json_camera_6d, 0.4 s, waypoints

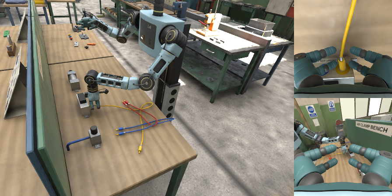R -418 -488 1186, 22 65 -72, -98 18 -13, 25, tips 19 -21 109, 19 21 109, -19 21 109, -19 -21 109. L -331 62 1087, -11 80 58, 37 58 -73, 26, tips 19 21 109, 19 -21 109, -19 -21 109, -19 21 109. Base. Camera 757, 8 -80 -60
{"right": {"position": [-0.418, -0.488, 1.186], "rotation": [-0.041, -0.735, -0.677, -0.976, 0.176, -0.132], "gripper": 0.025, "thumb": [0.019, -0.021, 0.109], "index": [0.019, 0.021, 0.109], "middle": [-0.019, 0.021, 0.109], "ring": [-0.019, -0.021, 0.109]}, "left": {"position": [-0.331, 0.062, 1.087], "rotation": [0.923, -0.137, 0.360, 0.370, 0.578, -0.728], "gripper": 0.026, "thumb": [0.019, 0.021, 0.109], "index": [0.019, -0.021, 0.109], "middle": [-0.019, -0.021, 0.109], "ring": [-0.019, 0.021, 0.109]}, "base": [0.000, 0.000, 0.000]}

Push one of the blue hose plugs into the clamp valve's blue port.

{"right": {"position": [-0.419, -0.488, 1.186], "rotation": [-0.042, -0.735, -0.677, -0.976, 0.176, -0.131], "gripper": 0.025, "thumb": [0.019, -0.020, 0.110], "index": [0.019, 0.021, 0.109], "middle": [-0.019, 0.021, 0.109], "ring": [-0.019, -0.021, 0.109]}, "left": {"position": [-0.330, 0.057, 1.083], "rotation": [0.923, -0.136, 0.361, 0.370, 0.578, -0.728], "gripper": 0.025, "thumb": [0.019, 0.021, 0.109], "index": [0.019, -0.020, 0.109], "middle": [-0.019, -0.020, 0.109], "ring": [-0.019, 0.020, 0.109]}, "base": [0.000, 0.000, 0.000]}
